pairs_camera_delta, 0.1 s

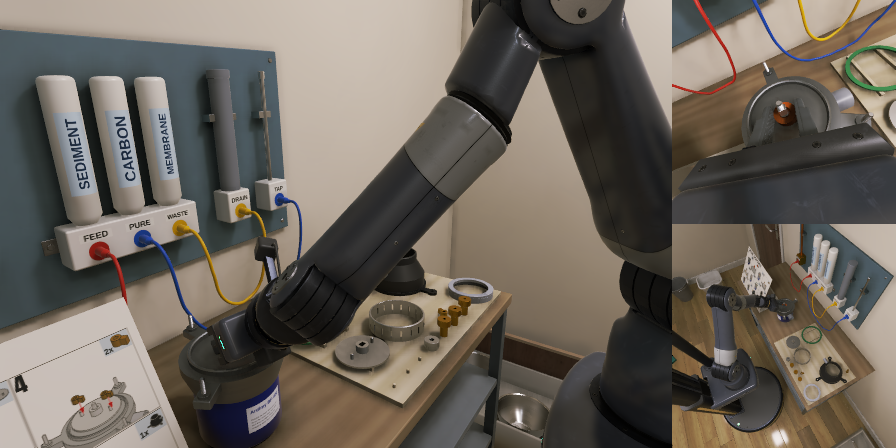R -143 159 572, -55 38 75, 73 -23 65, 31. Base. Camera 457, -4 -96 -29

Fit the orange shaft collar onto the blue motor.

position x=+0 y=+1 z=+0 rotation rx=+0.0 ry=+0.0 rz=-0.1 grip=+11 | base forward=+0 left=+0 turn_left=+0.0
